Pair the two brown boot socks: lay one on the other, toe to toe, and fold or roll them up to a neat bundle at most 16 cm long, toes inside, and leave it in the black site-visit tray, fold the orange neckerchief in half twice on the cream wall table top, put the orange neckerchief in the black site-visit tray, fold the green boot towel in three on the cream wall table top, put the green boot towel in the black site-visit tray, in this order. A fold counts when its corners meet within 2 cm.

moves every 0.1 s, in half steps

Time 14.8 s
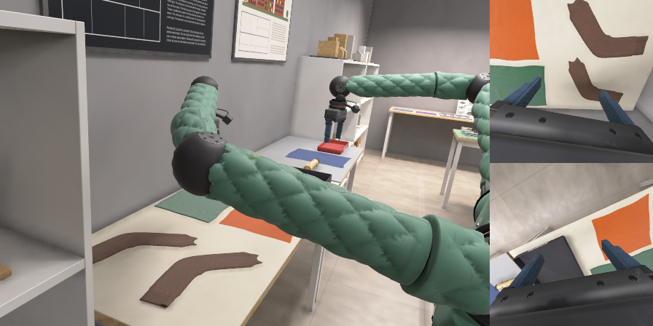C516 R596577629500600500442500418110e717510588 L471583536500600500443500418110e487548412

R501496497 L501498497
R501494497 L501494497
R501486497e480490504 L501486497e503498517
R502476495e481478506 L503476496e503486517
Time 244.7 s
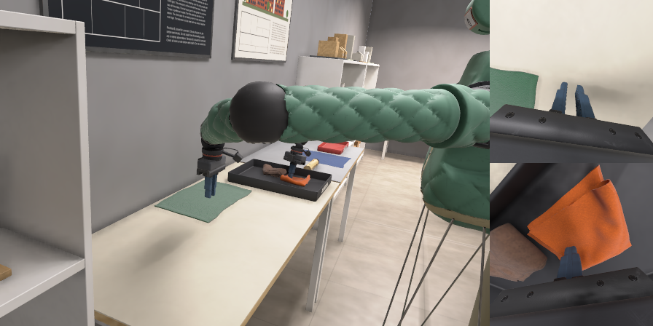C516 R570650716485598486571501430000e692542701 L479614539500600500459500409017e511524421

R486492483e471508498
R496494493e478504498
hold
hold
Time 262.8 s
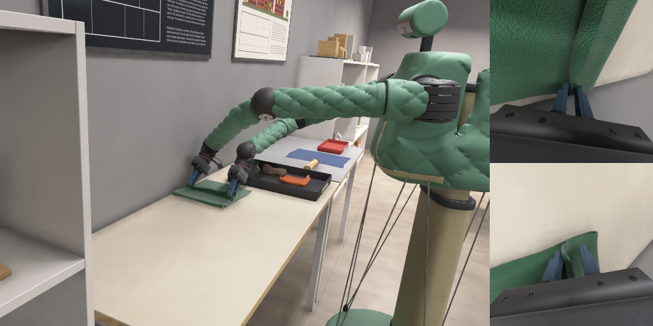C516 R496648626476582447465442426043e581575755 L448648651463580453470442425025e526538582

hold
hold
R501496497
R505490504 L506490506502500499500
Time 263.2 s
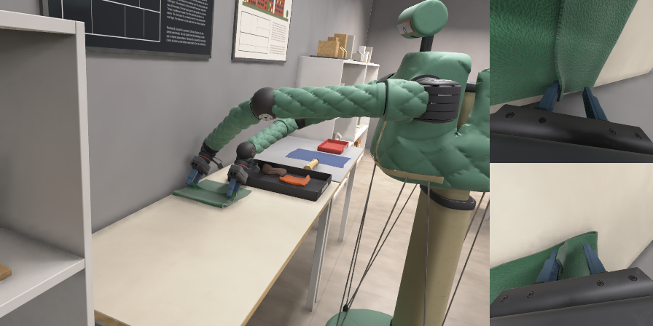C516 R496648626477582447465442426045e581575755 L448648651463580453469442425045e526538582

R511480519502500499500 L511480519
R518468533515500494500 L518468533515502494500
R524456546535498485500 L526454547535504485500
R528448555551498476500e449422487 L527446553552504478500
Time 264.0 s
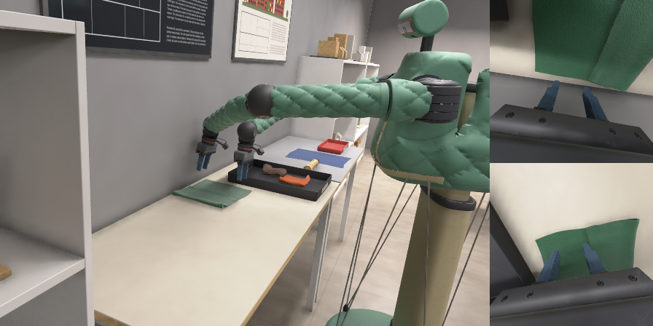C516 R508634651498600494457493410045e574554758 L459634675483599501458493410045e522534567

R544504595508498498500e547486552 L541502585507500501500
R537510575499500503500e550494548 L534506568499500503500
R528508555497500502500e544502537 L526506550497500504500
R516504528498500501500e524506519 L515504523
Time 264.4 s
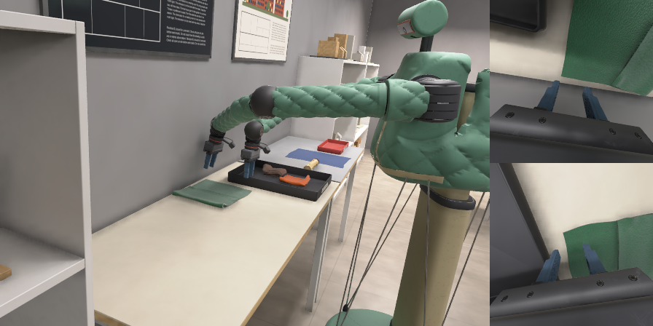C516 R515636666497600493458492409045e585551769 L466636689481598500458492409045e524537578

R507502508 L508500507
hold
hold
R503496501
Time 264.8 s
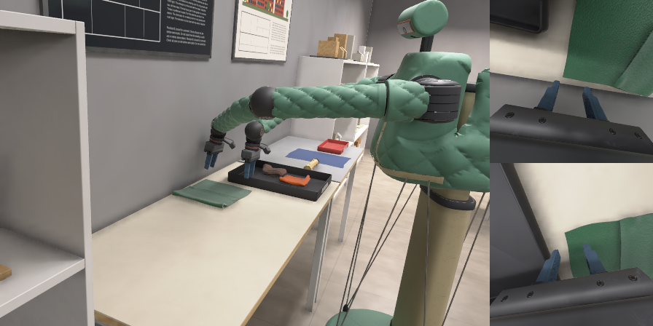C516 R515637666497600493458493410045e587551770 L466636689481598501458493409045e525537579

hold
hold
R503496501 L503494501
hold
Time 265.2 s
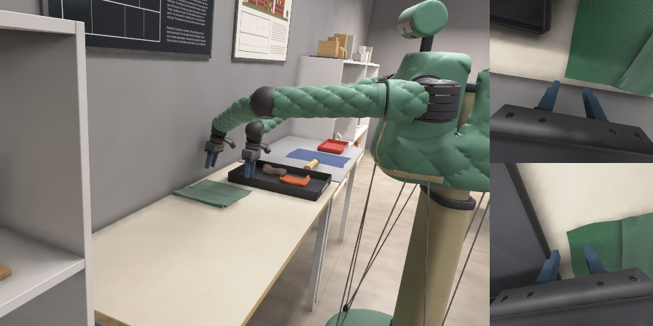C516 R515636667497600493458492410045e588551771 L466636690481598501458493409045e525537579

hold
R503496496
L503496498
R502498499 L503498498
R499518494 L506518494
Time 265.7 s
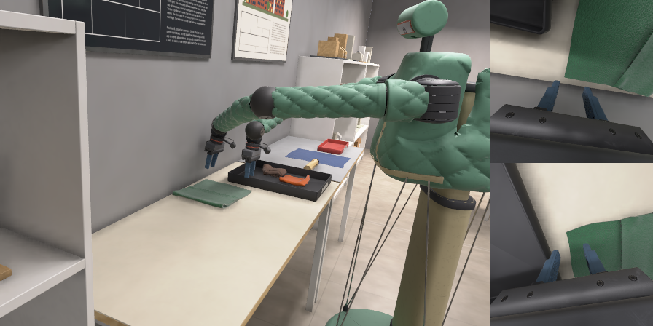C516 R515636667497600493458492410045e588551771 L466636690481598501458493409045e525537579

R495542487 L509542488
R493556483 L508556486
R495556487 L507554487
R498548492e487524480 L507548492
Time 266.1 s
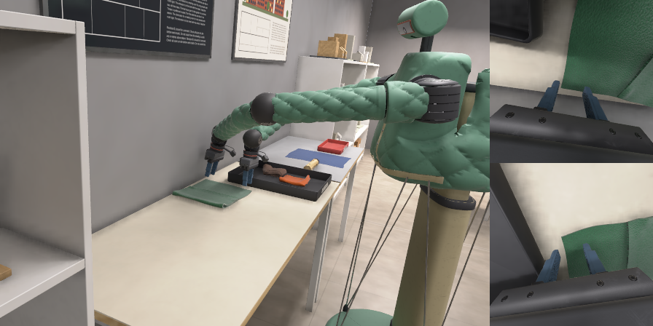C516 R513647665497600493458493410045e585557767 L467647688481598501458493409045e526543579

R503540496 L505538497
R502522499 L503522498
R503514498 L505512497
L503504498
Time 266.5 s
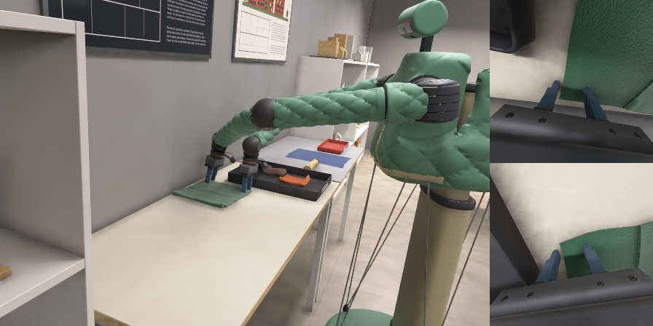C516 R513654665497600493458492410045e585559766 L468654688481598501458493409045e527547580

R501502497
hold
hold
R500502496500502500495 L502504495500500500495
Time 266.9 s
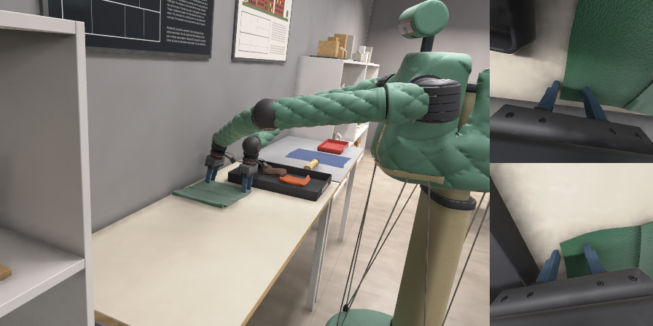C516 R513654665497600494458493410045e584559766 L468654688481598501458493409045e527548581

R498502492 L501504493
R499502489498500501495 L499502489498500501495
R499502489 L498502488
R499502489500500500495 L498502488498500501495
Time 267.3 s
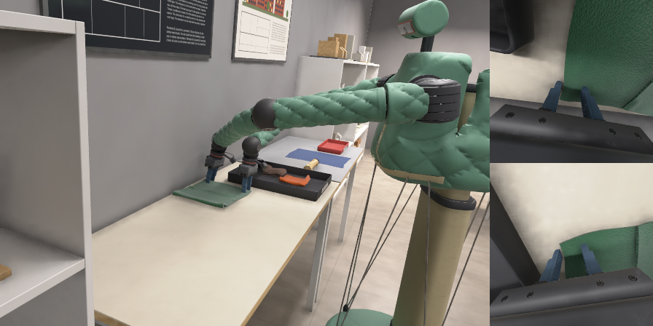C516 R513654664497600493457493410038e584560765 L468654687481598501458493409036e526548580

R498502488 L497502486
R498502488500500500495 L497502486498500501495
R499502489 L497502486
R500502491500500500495 L496502489500500500495
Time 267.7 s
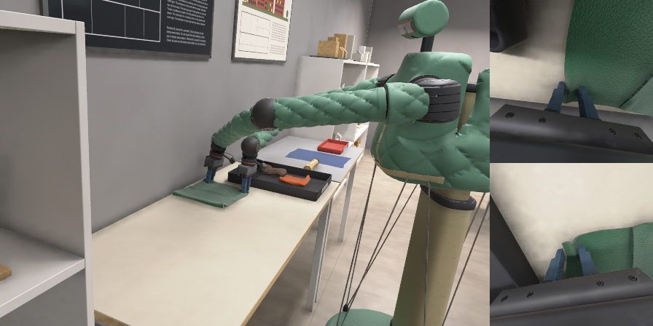C516 R512654662497600494457493410028e582560764 L467654685481598501458493409026e526547579

R500502491 L496502489
R500502491500500500495 L499502489500500500495
R500502491 L499502489
R501502493500500500495 L500502491500500500495
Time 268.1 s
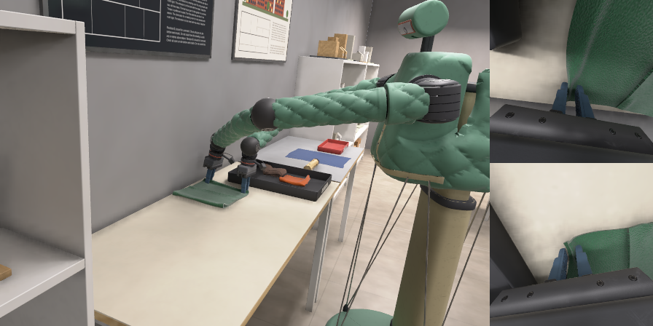C516 R511654661497600493458492410018e582561763 L466654684481598501458493409016e526547578

hold
R503502496500500500496 L500504496500500500497
L500502496
R503500496500500500496 L501500497500500500497
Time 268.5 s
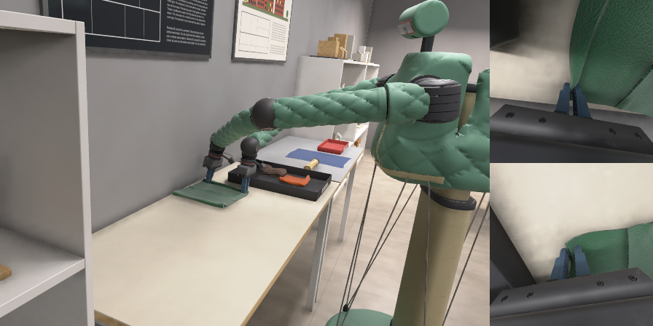C516 R511654660496600493458492410014e582561763 L466653683481598500458492409008e526547577

R503498496 L501498497
R503498498502500499505
hold
R503498496500500500500
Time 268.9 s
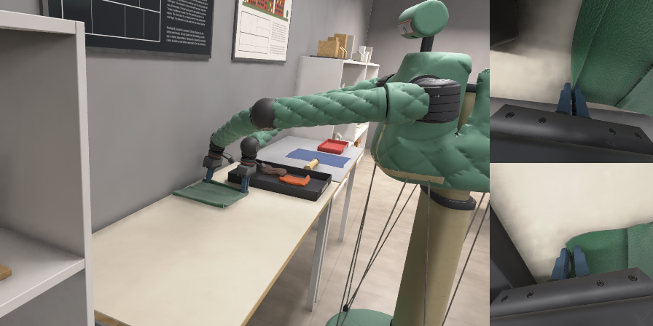C516 R511654660497600494458493410012e581561762 L466653683481598500458492409005e526547577

hold
R503498498500500500505
R503496498 L503496498
R503494498 L503494498
R503494496
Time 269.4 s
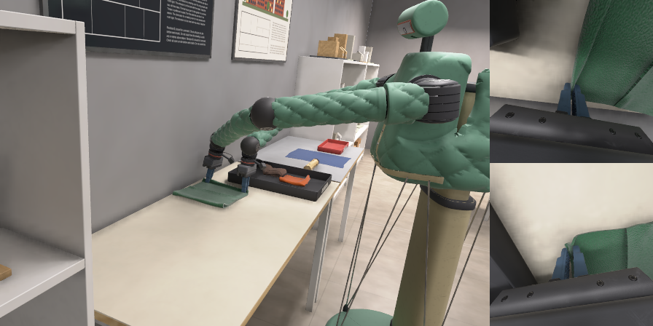C516 R511653660497600493458493410009e582560763 L466653683481598500458492409005e525546577

R503494496500500500505 L503496498
hold
R502496499500500500505
R502498499
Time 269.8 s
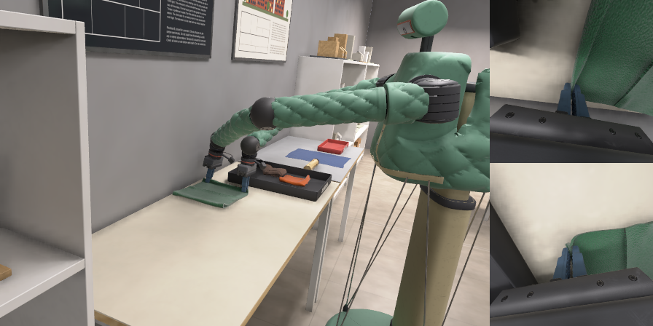C516 R511653660497600493458492410007e582560763 L466653683481598500458492409005e525546577

R502498499500500500505
R503498496
R502500495
hold
hold
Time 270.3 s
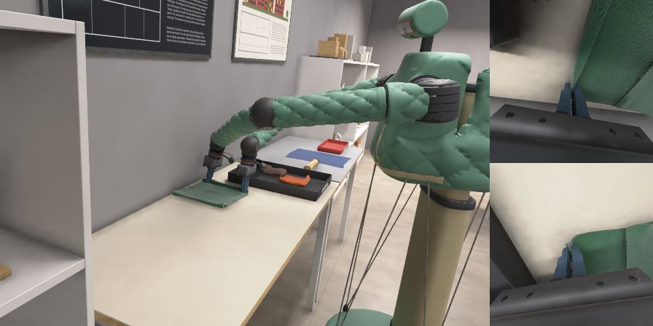C516 R511653660497600493458492410006e581561763 L466653683481598500458492409005e525546577

hold
Le507502526
Le506478540
Le506472544
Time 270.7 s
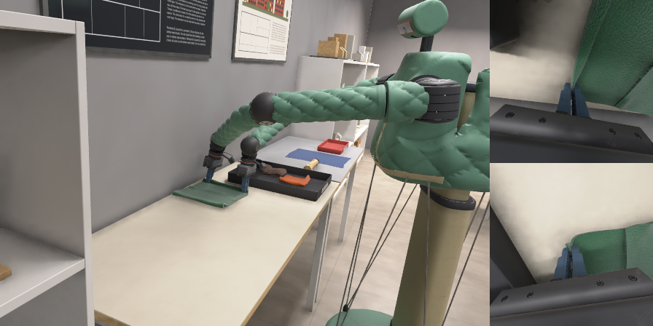C516 R511653660497600493458492410006e582560763 L466653683481598500458492410005e525542579

Le508470548
Le510476547
Le512478546
R501496497 L501494497e512486539
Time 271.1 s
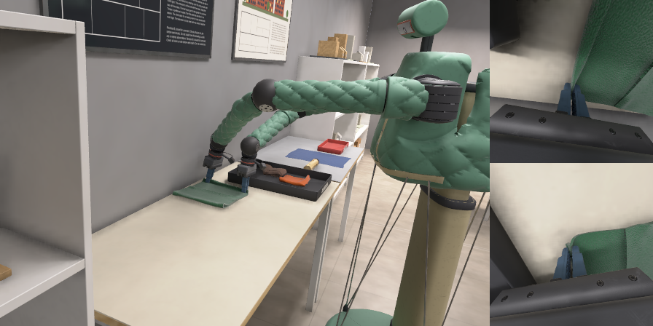C516 R511653660496600493458492410006e581561762 L466653683481598501458492409005e526531586

R496480489502500499500 L496478489502500499500e503498510
R492462477506500499500 L493464479505500497500e492516470
R488444466509500500500 L486446467507500496500e486518446
R483430457511502499500 L480432456510498497500
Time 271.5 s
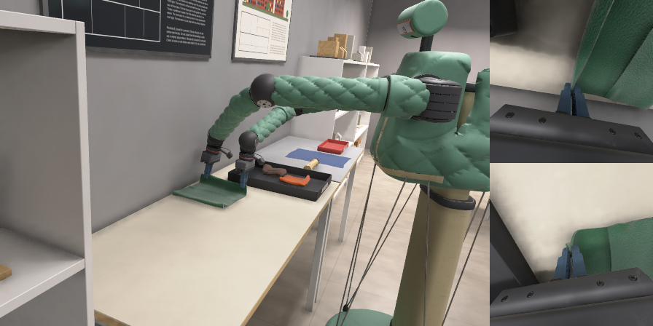C516 R508645655497600497457496410006e577558759 L463644678483598504458496409005e524526579

R480430452512502498500e446474452 L478430453513498495500
R475430447517500497500e436470439 L476432449515498494500
R471440440520500496500e429474423 L471440440518498492500
R468450431523500496500e420474402 L467448433524498489500
